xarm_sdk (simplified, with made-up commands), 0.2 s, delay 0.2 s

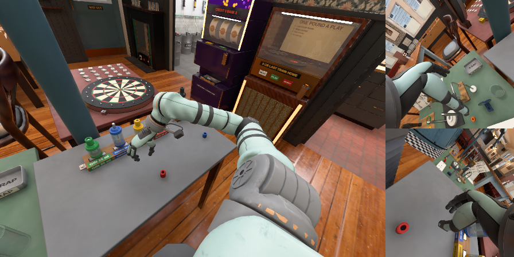R 402 -232 102, 1 0 -100, 38 93 1, 30, tips 13 18 104, 18 61 105, 3 61 105. L 516 205 284, 0 0 -100, -100 0 0, 81, tips 13 10 103, 18 -89 104, 3 -90 105. Base. Head -52 37. Camera 118 -69 516, 40 -63 -67, -78 -61 11
right.set_servo_cartesian([401.6, -231.7, 102.5, 179.6, 0.3, 157.8])
right.set_gripper_position(315)
right.move_thumb(12.6, 18.0, 104.3)
right.move_index(17.7, 60.6, 105.3)
right.move_middle(3.2, 60.5, 105.3)
left.set_servo_cartesian([515.8, 204.9, 284.0, 179.9, 0.0, -89.9])
left.set_gripper_position(850)
left.move_thumb(12.7, 10.3, 103.3)
left.move_index(17.8, -89.0, 104.3)
left.move_middle(3.4, -89.5, 105.2)
base.move(0.0, 0.0, 0.0)
head.move(-52.4, 37.1)

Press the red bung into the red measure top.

right.set_servo_cartesian([348.1, -258.0, 63.5, 180.1, 0.0, 157.8])
right.set_gripper_position(316)
right.move_thumb(12.8, 18.3, 104.3)
right.move_index(17.9, 60.4, 105.3)
right.move_middle(3.2, 61.0, 105.3)
left.set_servo_cartesian([515.6, 204.7, 283.9, 179.9, 0.1, -89.9])
